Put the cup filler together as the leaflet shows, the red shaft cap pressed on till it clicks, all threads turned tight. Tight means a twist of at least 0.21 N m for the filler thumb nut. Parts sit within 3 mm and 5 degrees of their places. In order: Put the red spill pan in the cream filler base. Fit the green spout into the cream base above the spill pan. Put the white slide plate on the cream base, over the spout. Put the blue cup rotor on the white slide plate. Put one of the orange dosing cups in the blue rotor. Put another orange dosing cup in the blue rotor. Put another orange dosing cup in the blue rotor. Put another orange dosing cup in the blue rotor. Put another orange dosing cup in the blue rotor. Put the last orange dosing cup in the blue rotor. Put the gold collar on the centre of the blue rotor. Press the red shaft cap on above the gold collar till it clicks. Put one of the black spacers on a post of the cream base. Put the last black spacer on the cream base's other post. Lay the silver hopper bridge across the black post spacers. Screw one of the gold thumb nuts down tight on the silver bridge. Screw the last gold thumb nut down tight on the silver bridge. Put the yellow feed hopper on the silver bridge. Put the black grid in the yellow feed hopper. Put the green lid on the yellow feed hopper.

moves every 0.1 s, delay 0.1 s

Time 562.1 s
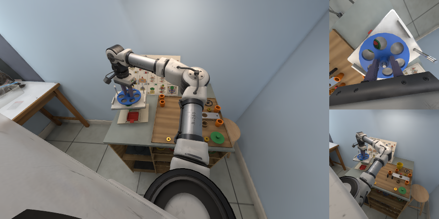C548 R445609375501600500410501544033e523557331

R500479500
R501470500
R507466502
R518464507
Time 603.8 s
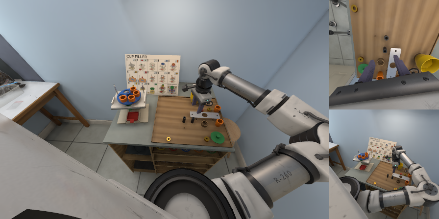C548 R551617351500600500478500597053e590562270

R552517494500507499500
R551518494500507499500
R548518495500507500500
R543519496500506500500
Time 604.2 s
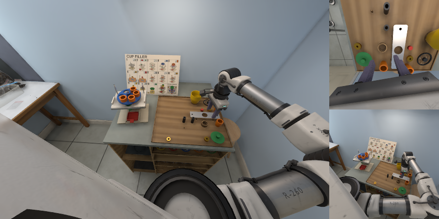C548 R570624349500600500487500599053e593566261

R536520496500505499500
R525520497500504499500
R513517499
R504514500
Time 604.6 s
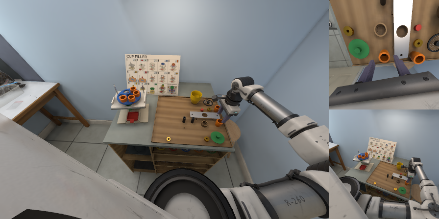C548 R584632347501600500494500600053e594570258

R500508501
R499503500500500500500
hold
hold
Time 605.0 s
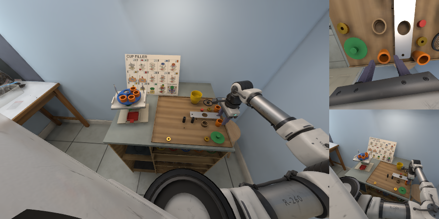C548 R584635348501600500494500600053e594571258

hold
R500505500
R500511500499500500500
R500515500
R500515500
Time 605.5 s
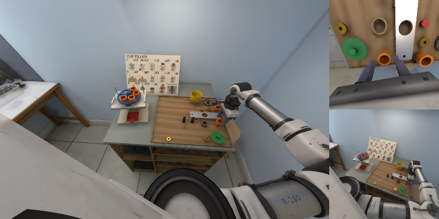C548 R584640348501600499494501600053e594573259

R500512500
R500508500
hold
R500501500
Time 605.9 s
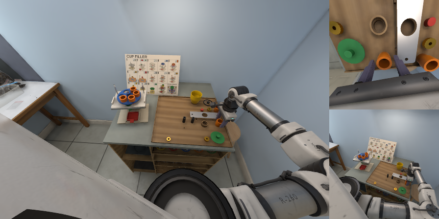C548 R584643347501600499494501600053e594575259

R500500500500500500477
hold
hold
hold
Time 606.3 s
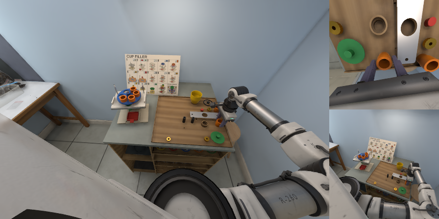C548 R584643348501600499494501600038e594575259

hold
hold
hold
R500500500500500500490
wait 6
R500492500
R497484501
R489478503
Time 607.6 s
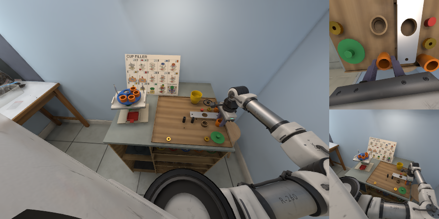C548 R584641348501600499494501600038e594573259

R479477505
R468475508500501500500
R460473510
R455473510500502500500e494488521
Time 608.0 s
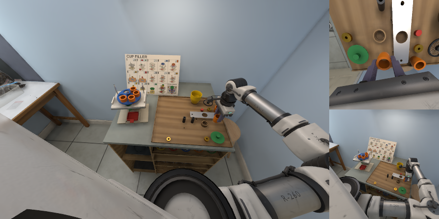C548 R573630350501600499495501600038e592567264

R453473511
R452475512
R452476512500501500500
R451476512
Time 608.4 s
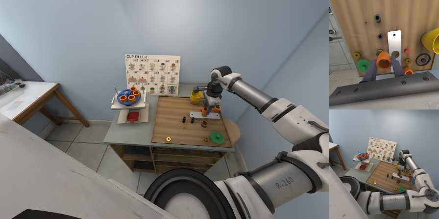C548 R553619355501600500496501600038e588562275

R451476512500501501500
R451478512500502501500
R451478513
R450479513500501500500
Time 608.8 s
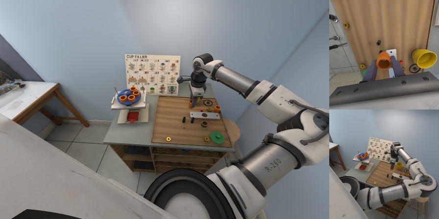C548 R532609361501600500499500600038e581556288

R450480512500501500500
R450480512
R450480513500501500500
R450482513
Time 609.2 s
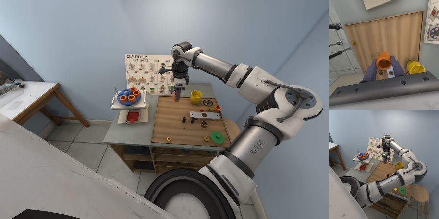C548 R511601366501600500500500600038e569550302

R449483513501501500500
R449484513501502500500
R449484513
R448486513500501501500
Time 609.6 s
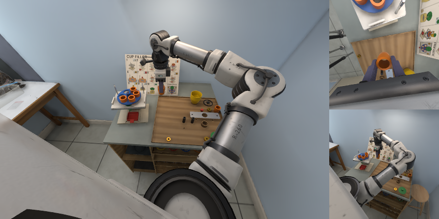C548 R486592372502600500502500600038e552545314

R447488514500501501500
R447490514
R447492513501501500500
R447497513501502500500
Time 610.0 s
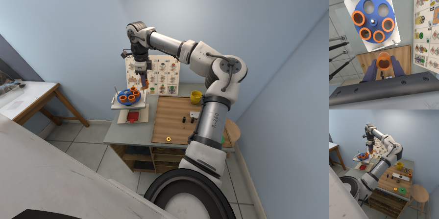C548 R466588378501600500504500600038e532544323

R448502513
R453510512
R460517511500501500500
R473524508
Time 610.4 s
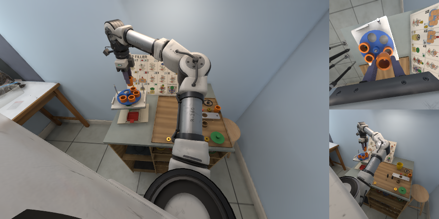C548 R443592383501600500506500600038e513547329

R485526504501501501500
R494521501
R499514500
R500508500
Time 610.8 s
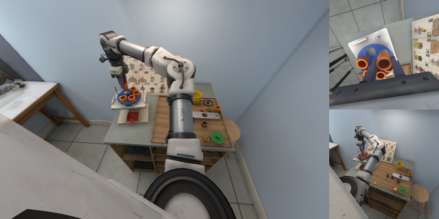C548 R439600384501600501507499600038e510551331

hold
hold
hold
R500501500
R500503500
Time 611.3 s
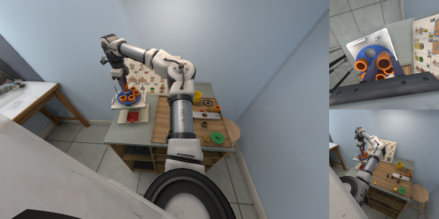C548 R439601384501600501507499600038e511552331

R500504500
R500503500
R500503500
R500504500
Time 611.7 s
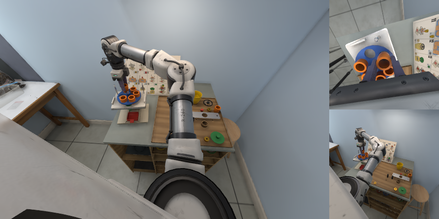C548 R439603384501600501507499600038e511552331

R500505500
R500505500
R500505500
R500505500
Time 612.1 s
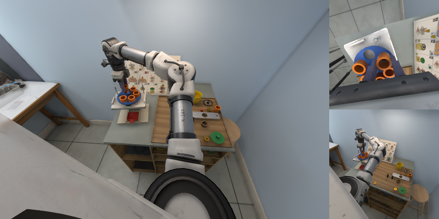C548 R439605384501600501507499600038e511553331

R500506500
R500506500
R500506500
R500506500
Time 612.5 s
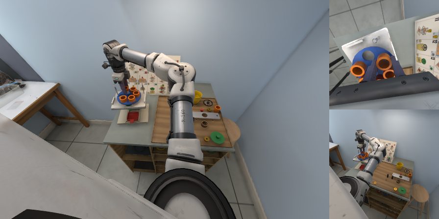C548 R439608384501600501507499600038e511554332

R500505500
hold
hold
hold
R500500500500500499510
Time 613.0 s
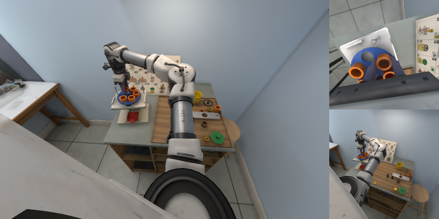C548 R439609384501600501507499600038e512555332

R500500500500500499505
R500500500500500500500
hold
hold
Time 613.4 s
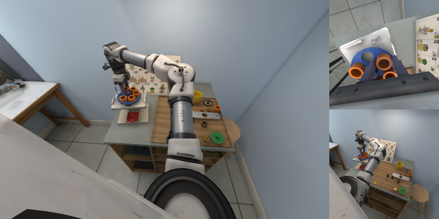C548 R439609385501600501507499600043e511555332

hold
R500496500
R500487500
R500477500
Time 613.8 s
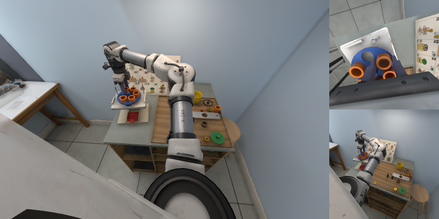C548 R439605385501600501507499600043e511554331

R502469499500502500500
R512467499500504500500
R530474499500507500500
R545484499500510500500
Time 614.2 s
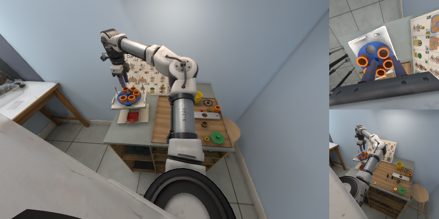C548 R448593384501600501514499599043e515548329

R553494499500512500500
R554500498500512500510
R554504497499511500500
R554507497499511500500
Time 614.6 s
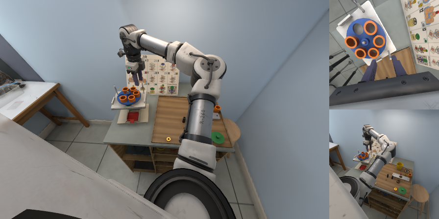C548 R470593383501600500531499595048e534545324

R554509497499511500500
R553509498500511500500
R553510498500512500500
R553511498500512499500
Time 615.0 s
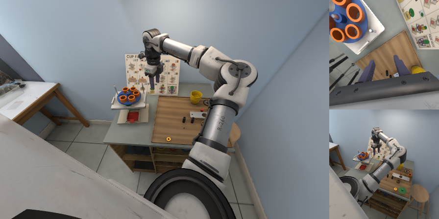C548 R493598382501600500547499588053e551546316

R554512498499511499500
R553512497499511500500
R553513497500512500500
R552514498500511500500
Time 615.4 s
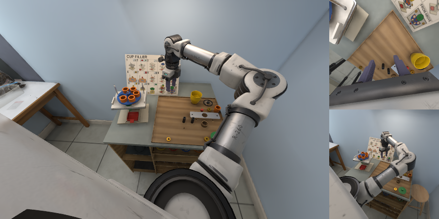C548 R513602381501600500560500580053e564548307

R552515498500511500500
R553515498500512500500
R553515498500512499500
R552515498500511499500
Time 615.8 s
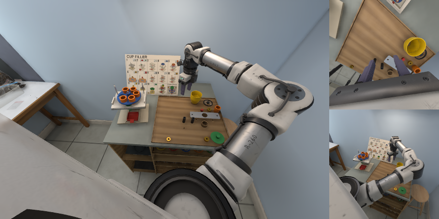C548 R539610380501600500574499567053e573552298

R551516498500511500500
R552517498500511500500
R552518497500511500500
R551518498500512500500
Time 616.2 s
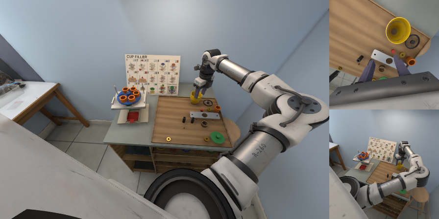C548 R561617378501600499584500554053e579556291

R551519498500512499500
R549520498500511499500
R547520499500511500500
R543521499500510500500
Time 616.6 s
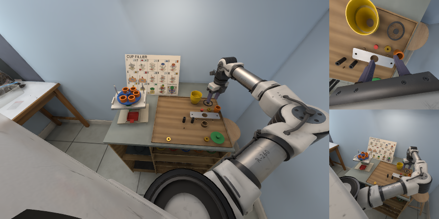C548 R582626377500600499592500539053e582561288

R535521499500508499500
R524520499500506499500
R511518500
R503514500501501500500
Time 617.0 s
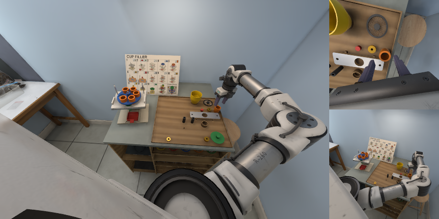C548 R590633377501600499594499533053e583566288

R500508500
hold
R500500500
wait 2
R500505499500501500500
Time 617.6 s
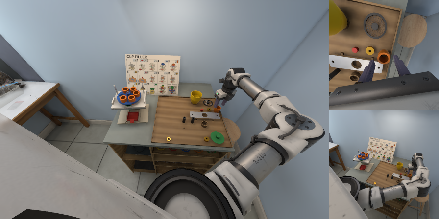C548 R590635377501600499595499532053e583567288

R500511499
R500516499
R500516499
R500512500
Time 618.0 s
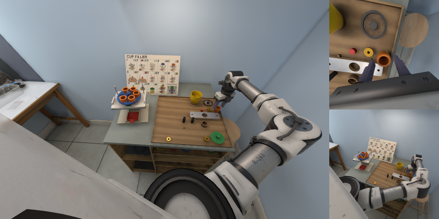C548 R590641377501600499595499532053e584570288

R500507500
R500503500
hold
R500500500500500500477
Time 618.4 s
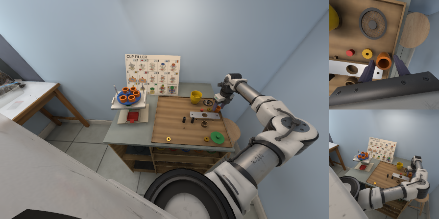C548 R590643377501600499595499532053e584571288

hold
hold
hold
hold
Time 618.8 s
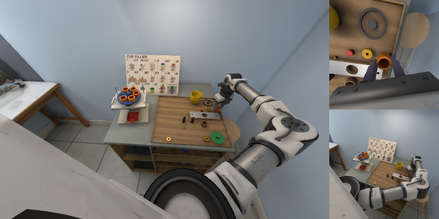C548 R590643377501600499595499532038e584571288

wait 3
R500493500
R498485500
R489479499
R479477499
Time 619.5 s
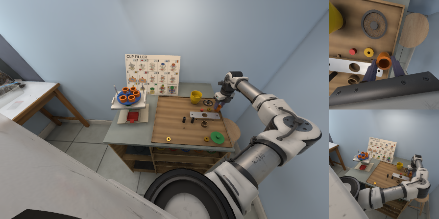C548 R588637376501600500595499532038e584568287

R468476499499501500500
R460475499
R455475499500501500500
R453474499500501500500
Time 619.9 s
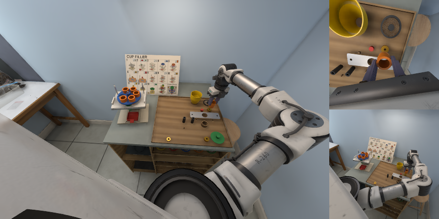C548 R570625376502600500595499530038e582561288

R452475499
R451476499499501501500
R450477499500502501500
R450478499
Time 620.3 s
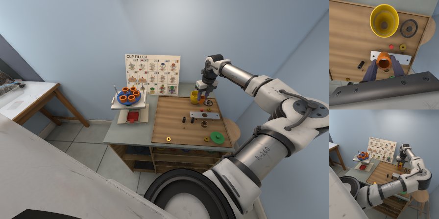C548 R549615376501600500596499528038e579554291

R450479499500501500500
R450479499
R450480499500501501500
R450480499e485499519
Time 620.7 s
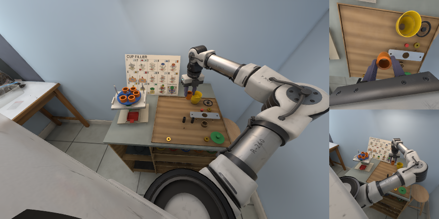C548 R530607376501600500596499527038e572548297

R450481499500501500500e483501521
R449482500500501500500e479496521
R448482500500501500500
R448482499500501500500
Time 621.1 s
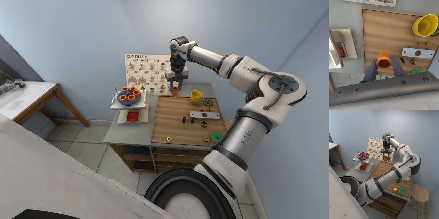C548 R508599376501600500597499526038e563546305

R449483499500501500500
R449485499e472499522
R448486499500502500500e471506524
R448487500
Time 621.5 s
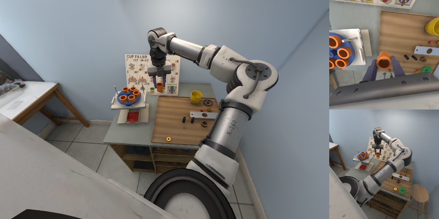C548 R486592375502600500597499524038e551545315

R447488499
R447489499500501501500
R447491499
R447494500501501500500
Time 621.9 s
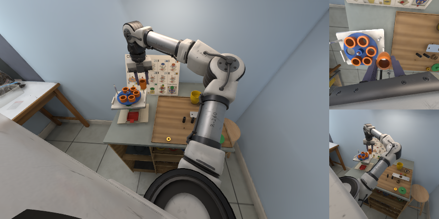C548 R461587375501600500598499522038e534543322

R446498499501501500500
R447503499500501500500
R453511499500501500500
R461518499
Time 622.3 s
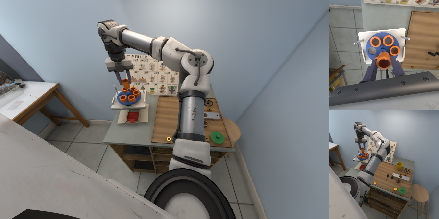C548 R439590375502600500598498521038e516543327

R474524499500501501500
R486524500500501501500
R495520500
R498513500
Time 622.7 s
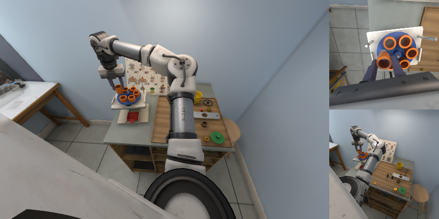C548 R434599375501600500598499520038e511548330

R500507500
R501503500
R500501500
hold
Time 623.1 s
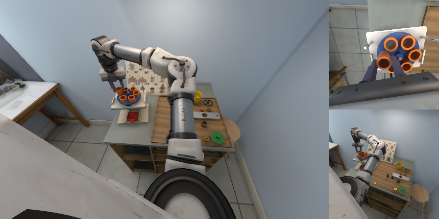C548 R434601375501600500598499520038e511549330

hold
hold
R501501499
R501503499
R500505499
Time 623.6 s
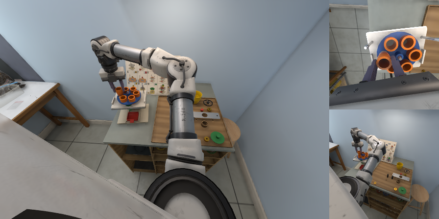C548 R434601374501600500598499520038e511549330

R500504499
R500503500
R500503500
R500504500
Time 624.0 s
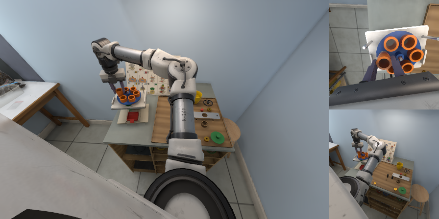C548 R434603374501600500598499520038e511550330

R500505500
R500506500
R500506500
R501506500
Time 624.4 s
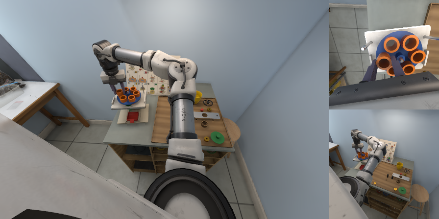C548 R434605374501600500598499520038e512551330

R500506500
R500506500
R500505500
R500505500
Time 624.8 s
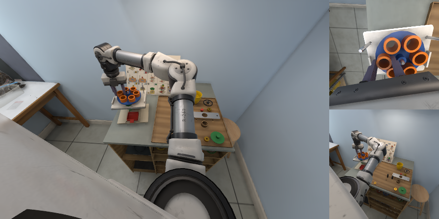C548 R434608374501600500598499520038e512552331

R500503500
hold
hold
R500500500501500500510
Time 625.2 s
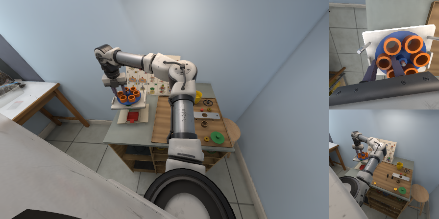C548 R434608374501600500598499520038e512552331

R500500500501500500505
hold
hold
R500498500
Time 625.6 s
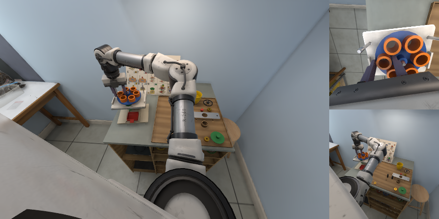C548 R434608374501600501598499520048e512552331

R500490500
R501480500
R503471497
R509469493
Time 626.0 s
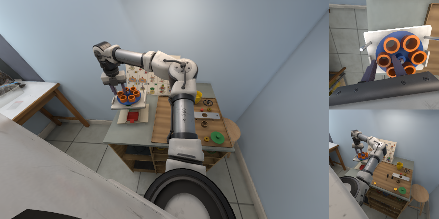C548 R434601374501600501598499520043e512548329

R523481483500499499500
R536496474499498500500
R543508469499498500500
R543514468499498500494
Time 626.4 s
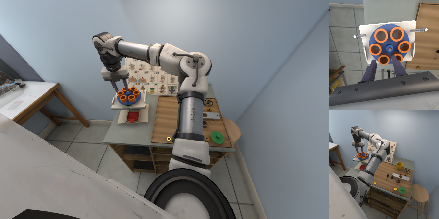C548 R445596366501600501598499522043e528544325

R542518469e549506484
R541521470500498500500
R541523470
R540524470499498500500
